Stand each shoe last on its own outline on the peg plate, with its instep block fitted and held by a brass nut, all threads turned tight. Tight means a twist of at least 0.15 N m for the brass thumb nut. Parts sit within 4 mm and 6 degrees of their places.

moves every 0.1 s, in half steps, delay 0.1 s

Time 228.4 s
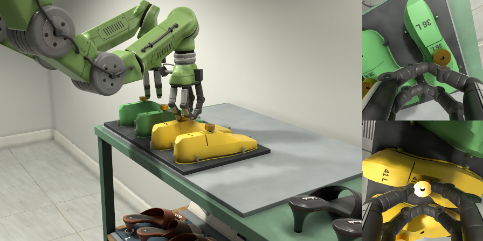C517 R506593566505600496562500579018t517483646i518518646m482505642r482495641e454551513 L479590615507600501488500599000t518512642i518502642m482496642r482506642e409549579

R496498495498518501500i499465481 L491484511500468500500t500517503i500469505m500475504r500523504
Ri499465481 L486490516500442500500m500476505r500523505
Ri498465481 L485494521500420500500t500510502m500484503r500516503
Ri498465481 L484498519500406500500t500502501i500493501r500506501
Ri498465481 L484498517500400500500m500499500r500501500
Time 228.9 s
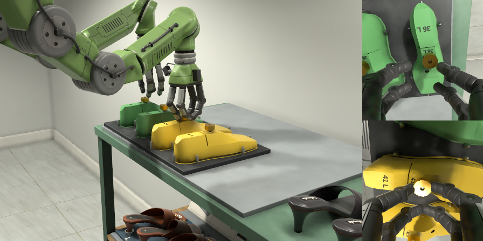C517 R506593566504600495573500569019t517483646i518518646m482505642r482495642e454551513 L477587619506600503452500588039t518528645i518474647m482473646r482527647e409549581

Ri498465481 L481500515500404500500t500499500i500501500r500499500
Ri498465481 L483498513500418500500t500499500m500501500
Ri498465481 L484498509500438500500t500499500
Ri498465481 L491498505500468500500r500499500
Ri497465481 L496500499501490502500t500499500m500501500r500499500
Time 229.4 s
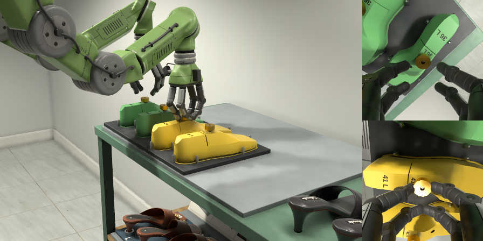C517 R506593566504600495573500569019t517483646i518518646m482505642r482495642e454551513 L473587624502600507404500527039t518528646i518473647m482472646r482528647e409550582

Ri497465481
Ri497465481 Lt500499501i500501499m500501500r500499500
Ri497465481 Lm500501500r500499500
Ri497465481
Rt501517493i498476490m500487493r500513493 L498498499499496498500
Rt500504499i499494499m500497499r500503499 L498504499499478498500
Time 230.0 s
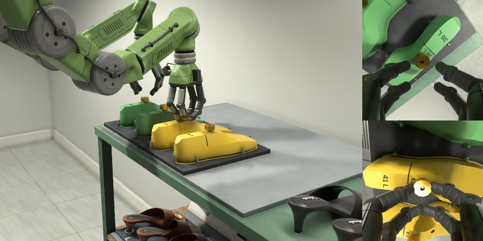C517 R506593566504600495573500569019t517483646i518518646m482505642r482495642e454551513 L473587624501600507403500523036t518526647i518474646m482473646r482527647e409550582

Rt500499500i500501500m500501500r500499500 L496512499500468500500
Rt500499500i500501500m500501500r500499500 L497514497500478500500
Rt501498500i500501500m500501500r500499500 L499514496
Rt500498500i500502500m500502500r500498500 L499514496
Rt501494500i500506500m500510502r500490502 L499512498t500495500i500503500m500503500r500496500
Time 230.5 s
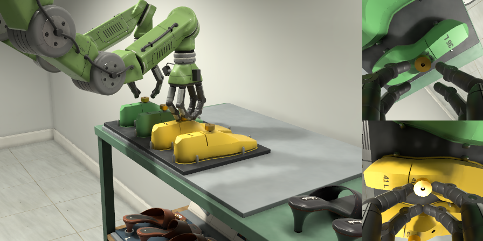C517 R506593566504600495573501568024t517481647i518520647m482508642r482493643e454551513 L472590624501600507400500506036t518526647i518474646m482474646r482526647e409552582

Ri500506500m500513503r500487503 Lt500494500i500509500m500509500r500495500
Rt501496500m500512503r500487503 L498502499t500494500i500504500m500505500r500495500
R498498499t501498500i500501500m500509502r500491502 Lt500494500i500504500m500505500r500495500
Rt501499500i500499500 Lt500498500i500504500m500504500r500495500
Ri500498500m500503501r500497501 Lt500496498i500506498m500506498r500494498
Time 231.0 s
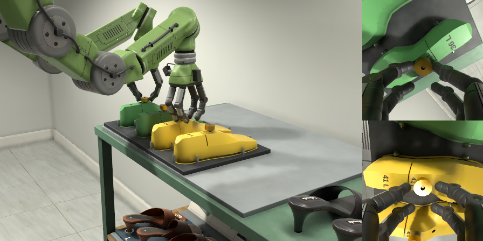C517 R506593566504600495573501568035t518475647i518526647m482521646r482479646e454551513 L472592624501600507400500507024t518520647i518480646m482480646r482521647e408552582

Lt500486494i500519493m500518493r500482493
Lt500478490i500529486m500527486r500473486
Rt500501500 Lt500476488i500532483m500526485r500474485
Li500532483m500518490r500482490
L499496498502502499500t500475488i500534482m500519490r500481490
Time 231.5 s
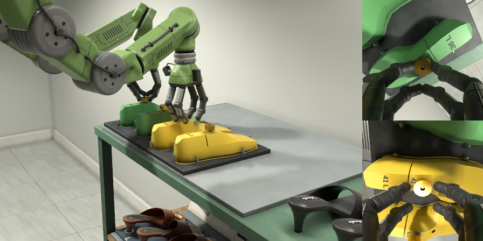C517 R506593566504600495573501568034t519475647i518524647m482524647r482476647e454551513 L472593624501600507400500507019t518517646i518482646m482495641r482506641e408552582

L499496498502504499500
L501496498500510500500
L503496497500528500500
L505496496500548500500
L509496493500568500500
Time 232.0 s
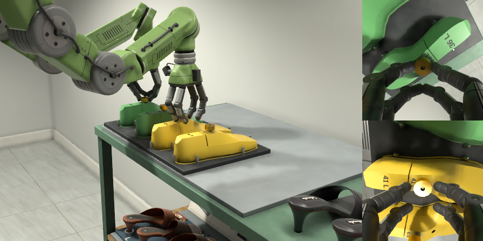C517 R506593566504600495573501568033t519476647i518524647m482524647r482476647e454551513 L473593624501600507401500517019t518517646i518482646m482495641r482506641e408552581

L509496493500580500500
L510496491500588500500
L509496487500592500500
L506496486500594500500
L505496486500594500500
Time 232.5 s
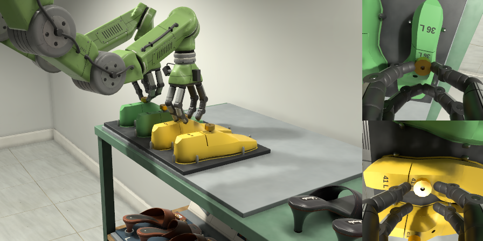C517 R506593566504600495573501568033t519476647i518524647m482524647r482476647e454551513 L475593622506600505438500579019t518517646i518482646m482495641r482506641e408551581

L502496485500594500500
L500496485500594500500
L498496484500594500500
L496496485500592500500
L494496485500588500500
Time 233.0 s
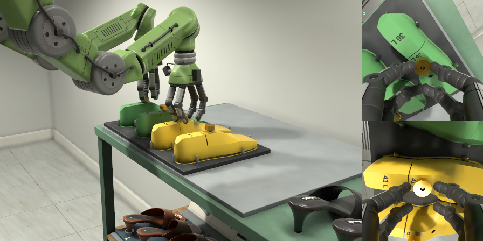C517 R506593566504600494573501568033t519476647i518524647m482524647r482476647e454551513 L476593619507600498521500598019t518517646i518482646m482495641r482506641e407549581

L492496488500580500500
L493496489500570500500
L493496491500562500500
L493496491500552500500
L494496493500542500500
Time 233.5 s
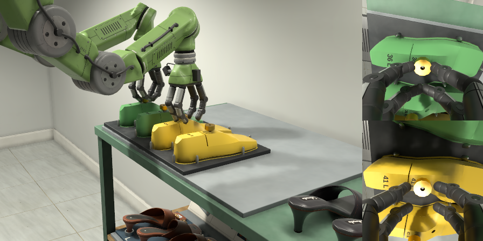C517 R506593566504600494573501568033t519476647i518524647m482524647r482476647e454551513 L475593616504600494579500561019t518517646i518482646m482495641r482506641e407547581

L495496495500534500500
L495496497500526500500
hold
L499496496502504499500
hold
